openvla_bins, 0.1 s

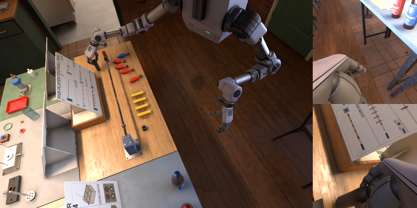R -494 -340 1423, -6 45 89, -59 70 -40, 26, tips 15 27 124, 22 69 126, 5 67 125, -12 42 56, -28 40 51. L 340 106 1048, -39 40 83, -33 -90 28, 96, tips 15 12 123, 26 -105 124, 5 -106 125, -16 -106 122, -40 -102 103. Base. Camera 1873, -11 -56 -82

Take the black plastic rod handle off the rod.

127 130 130 128 128 128 30 128 128 128 128 128 128 128 128 128 128 128 128 128 128 128 128 128 128 128 128 128 255 128 128 128 128 128 128 128 128 128 128 128 128 128 128 128 128 128 128
